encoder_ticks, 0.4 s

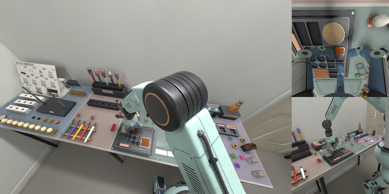R joints -47 39 101 -9 35 85, 329 377 43, 0 0 -100, 86 -51 0, 38, tips 0 -27 133, 24 14 132, -23 13 132. Torso joints 284. Base. Camera 49 225 713, 65 12 -75, 18 -98 0
1513,2488,3201,1943,2451,3015,38,0,-27,133,24,14,132,-23,13,132,284,0,0,2048

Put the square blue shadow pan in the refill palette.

1584,2395,3219,1965,2515,3007,38,0,-27,133,24,14,132,-24,13,132,284,0,0,2048
